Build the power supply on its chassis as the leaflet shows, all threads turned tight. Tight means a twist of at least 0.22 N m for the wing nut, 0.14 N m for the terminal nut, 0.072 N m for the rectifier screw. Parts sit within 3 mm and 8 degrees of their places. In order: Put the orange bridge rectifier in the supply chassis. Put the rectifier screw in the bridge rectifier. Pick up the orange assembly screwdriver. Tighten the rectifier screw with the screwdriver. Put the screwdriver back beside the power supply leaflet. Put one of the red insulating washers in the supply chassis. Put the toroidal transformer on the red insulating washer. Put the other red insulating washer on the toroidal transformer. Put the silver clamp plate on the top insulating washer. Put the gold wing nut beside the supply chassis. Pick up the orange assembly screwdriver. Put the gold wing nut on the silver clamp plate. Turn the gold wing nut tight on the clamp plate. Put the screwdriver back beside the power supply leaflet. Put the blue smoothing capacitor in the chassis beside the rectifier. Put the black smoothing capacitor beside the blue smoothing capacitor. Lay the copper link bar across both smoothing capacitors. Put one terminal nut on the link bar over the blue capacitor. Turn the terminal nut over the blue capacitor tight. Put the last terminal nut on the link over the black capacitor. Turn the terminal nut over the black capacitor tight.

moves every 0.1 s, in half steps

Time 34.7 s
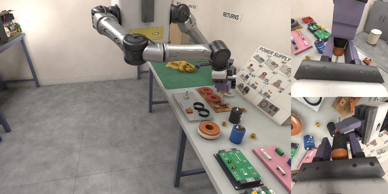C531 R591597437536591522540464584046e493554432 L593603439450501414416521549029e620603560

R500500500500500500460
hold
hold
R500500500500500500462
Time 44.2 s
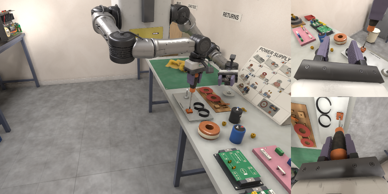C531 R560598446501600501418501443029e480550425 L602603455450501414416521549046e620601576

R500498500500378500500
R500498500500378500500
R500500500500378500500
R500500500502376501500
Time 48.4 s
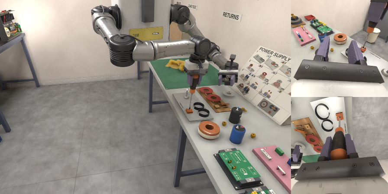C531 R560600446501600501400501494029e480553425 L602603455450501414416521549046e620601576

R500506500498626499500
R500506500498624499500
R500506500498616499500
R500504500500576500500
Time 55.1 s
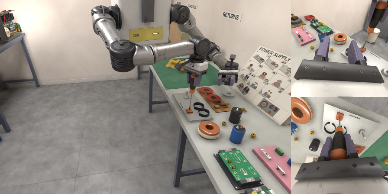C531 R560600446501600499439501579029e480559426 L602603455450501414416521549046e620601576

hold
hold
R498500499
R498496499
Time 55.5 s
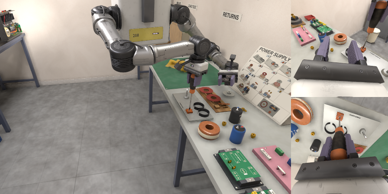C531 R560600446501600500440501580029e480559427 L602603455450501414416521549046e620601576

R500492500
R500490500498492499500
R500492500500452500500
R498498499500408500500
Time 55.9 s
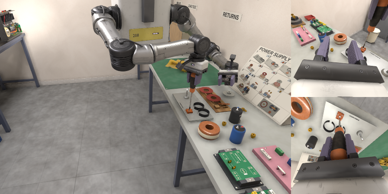C531 R560598446501600500424501565029e480558426 L602603455450501414416521549046e620601576

R501500498500384500500
R500500500500380500500
R500498500500378500500
R500498500500376500500
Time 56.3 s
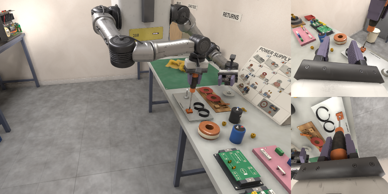C531 R560598446501600501401501486029e480554425 L602603455450501414416521549046e620601576

R501500498502376501500
R501500498502378501500
R500500500500378500500
R500498500501378498500
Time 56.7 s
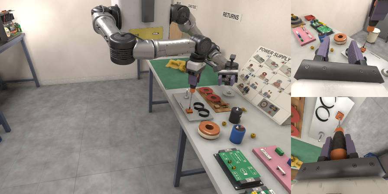C531 R560598446500600501447501415029e481551425 L602603455450501414416521549046e620601576

R500498500501378498500
R500500500500376500500
R500500500500376500500
R502500501500378500500
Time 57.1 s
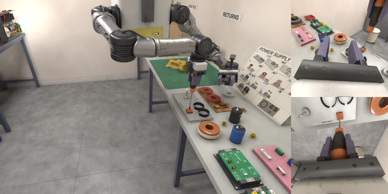C531 R560598446499600501531501405029e481549425 L602603455450501414416521549046e620601576

R501498498500378500500
R500500500500378500500
R500500500502378501500
R500500500502378501500
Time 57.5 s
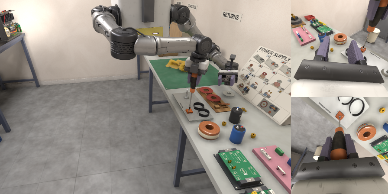C531 R560598446498600500592502461029e482546425 L602603455450501414416521549046e620601576

R502498501500376500500
R500498500500376500500
R500500500500378500500
R500500500500384500500
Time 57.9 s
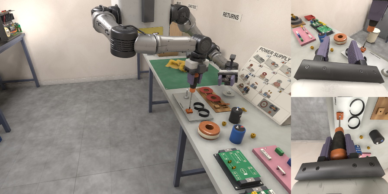C531 R560598446499600498589502546029e482544425 L602603455450501414416521549046e620601576

R500500500500424500500
R500498500
hold
R500500500500500500500
R500500500
hold
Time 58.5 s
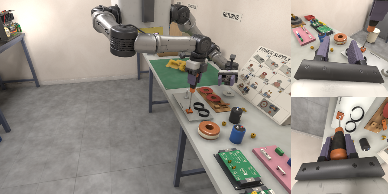C531 R560598446499600498576502565029e482544425 L602603455450501414416521549046e620601576

R500502500
R500506500
R500510500
R500510500500508500500
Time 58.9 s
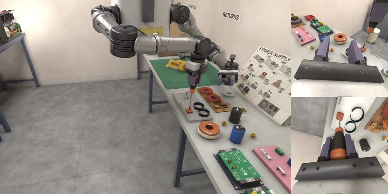C531 R560600446500600498576501564029e482544425 L602603455450501414416521549046e620601576

R500508500500548500500
R500504500500592500500
R500504500499618502500
R498504499499624502500
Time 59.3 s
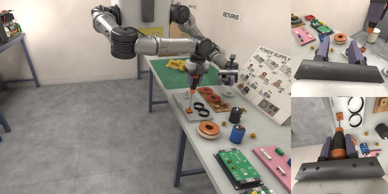C531 R560600446498600499600502507029e482546425 L602603455450501414416521549046e620601576

R498504499500624500500
R498504499498624499500
R500504500499624502500
R500504500499624502500
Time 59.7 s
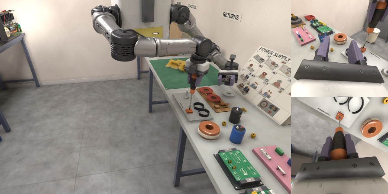C531 R560600445498600501569502428029e482548425 L602603455450501414416521549046e620601576

R497504501500624500500
R497504501498624499500
R499504502500624500500
R500504500500624500500
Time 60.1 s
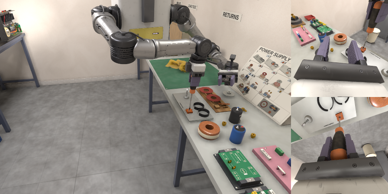C531 R560600446499600502490501401029e481550425 L602603455450501414416521549046e620601576

R500504500500624500500
R500504500500624500500
R499504502498624499500
R499504502498624499500
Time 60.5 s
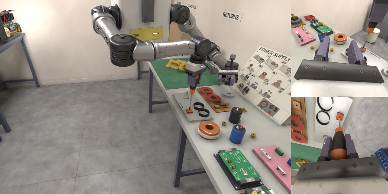C531 R560600446500600501418501443029e480553425 L602603455450501414416521549046e620601576

R500504500500624500500
R500504500500624500500
R500504500500624500500e497528505
R500504500498624499500
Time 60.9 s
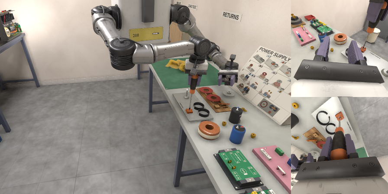C531 R560600446501600501404501527029e480557426 L602603455450501414416521549046e620601576

R500504500498624499500
R500504500498616499500
R500504500500576500500
R501504498500532500500
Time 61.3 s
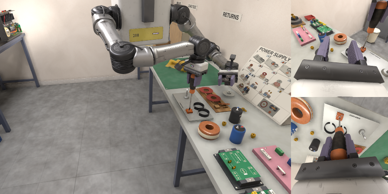C531 R560600446501600500440501580029e480561427 L602603455450501414416521549046e620600576

hold
hold
R498500499
R498496499
R500492500
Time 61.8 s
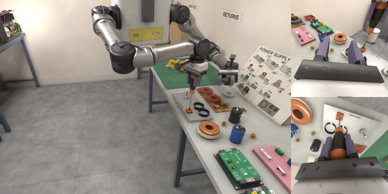C531 R560600446501600500441501580029e480561427 L602603455450501414416521549046e620601576

R500490500498492499500
R500492500500452500500
R500498500500408500500
R501500498500384500500
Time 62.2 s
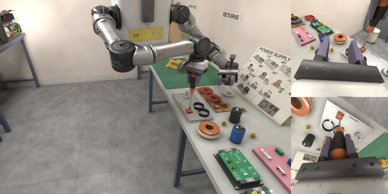C531 R560598446502600500418501557029e480559426 L602603455450501414416521549046e620600576

R500500500500378500500
R500498500500378500500
R498498499500378500500
R501500498500378500500
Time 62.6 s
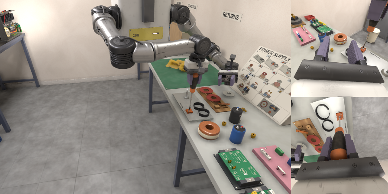C531 R560599446501600501403501475029e480555425 L602603455450501414416521549046e620600576

R501500498500378500500
R500500500502376501500
R500498500502376501500
R500498500500378500500
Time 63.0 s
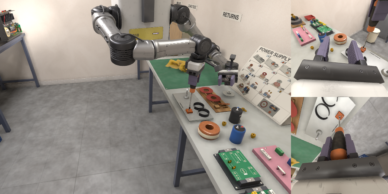C531 R560599446499600502457501410029e481552425 L602603455450501414416521549046e620601576

R500498500501378498500
R500500500501378498500
R500500500500376500500
R500500500500376500500
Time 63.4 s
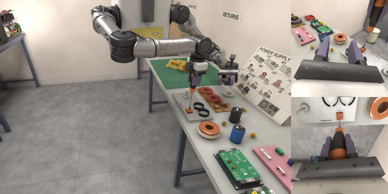C531 R560599446499600501541501409029e481549425 L602603455450501414416521549046e620601576

R502500501500378500500
R500500500500378500500
R500498500500378500500
R500498500502378501500
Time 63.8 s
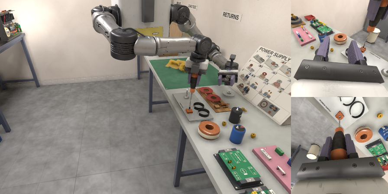C531 R560599446499600499596501472029e482546425 L602603455450501414416521549046e620601576

R502500501500378500500
R502500501500378500500
R500500500500384500500
R500498500500424500500
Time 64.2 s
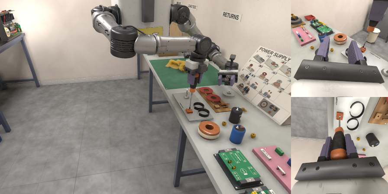C531 R560599446499600498584501554029e482545425 L602603455450501414416521549046e620601576

R500498500500470500500
hold
R500500500
hold
R500504500
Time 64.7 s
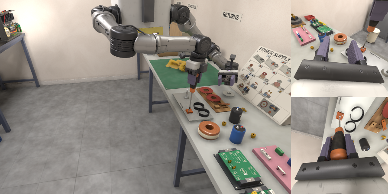C531 R560599446500600498576501565029e482544425 L602603455450501414416521549046e620601576

R500506500
R500510500
R500510500500508500500
R500508500500548500500
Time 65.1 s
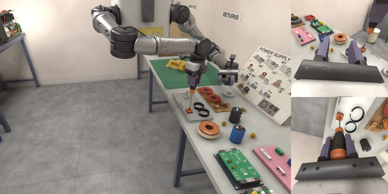C531 R560600446499600499579501561029e482545425 L602603455450501414416521549046e620600576

R500504500500592500500
R500504500499616502500
R498504499497624501500
R498504499498624499500
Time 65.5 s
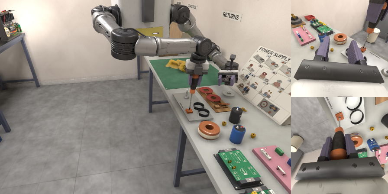C531 R560600446498600499599502485029e482547425 L602603455450501414416521549046e620601576

R498504499500624500500
R498504499500624500500
R500504500500624500500
R498504499500624500500
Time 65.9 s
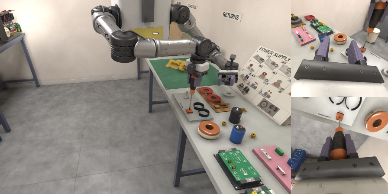C531 R560600446498600501552502415029e482549425 L602603455450501414416521549046e620601576

R498504499500624500500
R500504500500624500500
R499504502500626500500
R499504502498626499500
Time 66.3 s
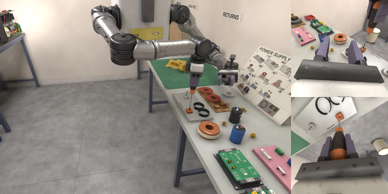C531 R560600446499600502468501405029e481552425 L602603455450501414416521549046e620601576

R499504502498624499500e496524503
R500504500500624500500
R500504500500624500500
R500504500500626500500
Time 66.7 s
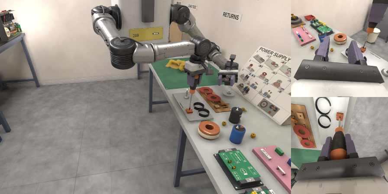C531 R560600446500600501407501463029e480556426 L602603455450501414416521549046e620601576

R500504500498624499500
R500504500498624499500
R500504500498624499500
R500504500498624499500
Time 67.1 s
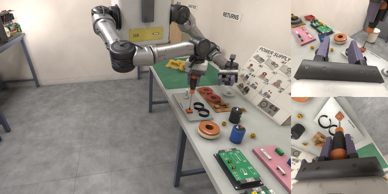C531 R560600446501600500412501547029e480559427 L602603455450501414416521549046e620601576

R500504500498616499500
R499504497498576499500
R499504497500532500500
hold
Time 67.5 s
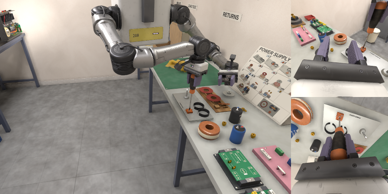C531 R560600446501600500441501580029e480562428 L602603455450501414416521549046e620601576

hold
R500500500
R500496500
R500492500
R499490497500492500500
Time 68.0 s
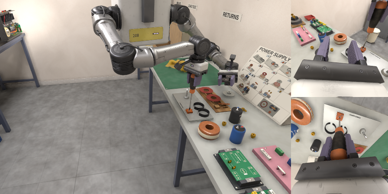C531 R560599446501600499441501581029e480562427 L602603455450501414416521549046e620601576

R500494500500452500500
R500498500501408498500
R500498500501384498500
R499498497500380500500
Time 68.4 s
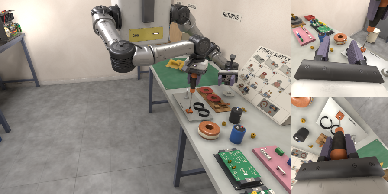C531 R560599446502600501408502539029e480559426 L602603455450501414416521549046e620601576

R498500499500378500500
R500500500500378500500
R500500500500378500500
R501498498500378500500
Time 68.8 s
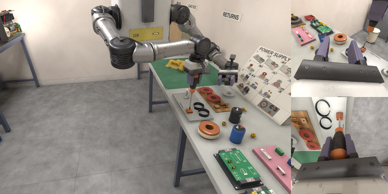C531 R560599446501600501410501456029e480555426 L602603455450501414416521549046e620601576

R500498500500376500500
R500498500500376500500
R500500500502376501500
R500500500502378501500
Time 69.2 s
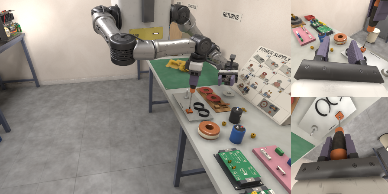C531 R560599446499600501477501403029e481552425 L602603455450501414416521549046e620601576

R503500499501378498500
R502500501501378498500
R500500500500378500500
R500498500500376500500
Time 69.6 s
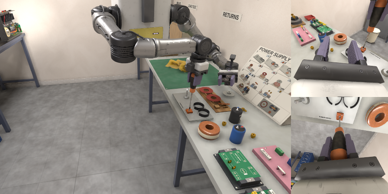C531 R560599446498600501559501419029e481549425 L602603455450501414416521549046e620601576

R500498500500376500500
R500500500500378500500
R500500500500378500500
R500498500500378500500
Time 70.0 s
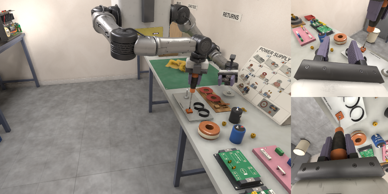C531 R560599446499600499600501493029e482547425 L602603455450501414416521549046e620601576

R500498500500378500500
R500500500500386500500
R500500500502426501500
R500500500500470500500
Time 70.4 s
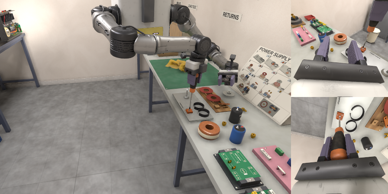C531 R560599446500600499578501562029e482545425 L602603455450501414416521549046e620601576

hold
hold
R500502500
R500506500
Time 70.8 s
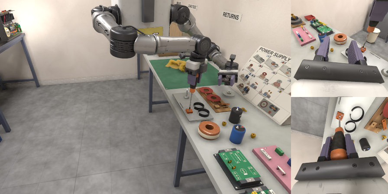C531 R560599446500600498577501564029e482545425 L602603455450501414416521549046e620601576

R500510500
R500510500500506500500
R501508498499544502500
R501504498499586502500
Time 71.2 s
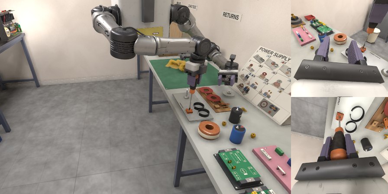C531 R560600446499600499583501555029e482546425 L602603455450501414416521549046e620601576

R500504500499610502500
R498504499498616499500
R498504499498616499500
R498504499498612499500
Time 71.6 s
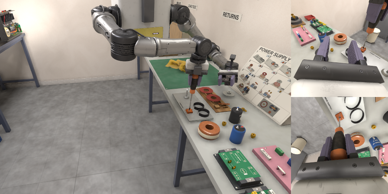C531 R560600446498600500598501480029e482548425 L602603455450501414416521549046e620601576

R498504499499594502500
R498504499500574500500
R498504499500562500500
R500504500500560500500
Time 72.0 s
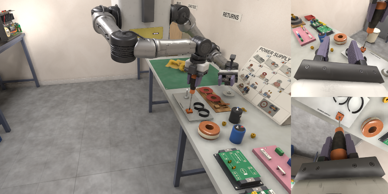C531 R560600446498600501572501431029e481549425 L602603455450501414416521549046e620601576

R500504500499560502500
R499504502499556502500
R497504501500538500500
hold
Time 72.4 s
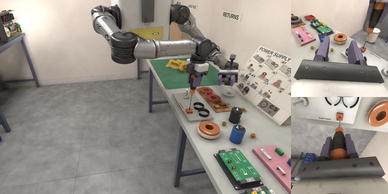C531 R560600446498600501545501411029e481550425 L602603455450501414416521549046e620601576

R500504500500506500500
hold
R500504500500502500500
R500504500500492500500
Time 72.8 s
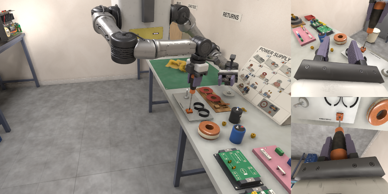C531 R560600446498600501544502410029e481550425 L602603455450501414416521549046e620601576

R500504500500482500500
R500502500500484500500
R499498502500492500500
R499494502
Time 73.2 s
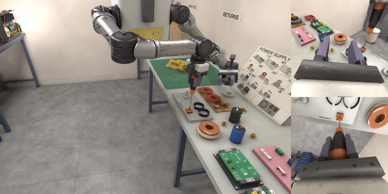C531 R560600446498600501551502414029e482550425 L602603455450501414416521549046e620601576

R500490500
R500488500
R500488500
R500490500
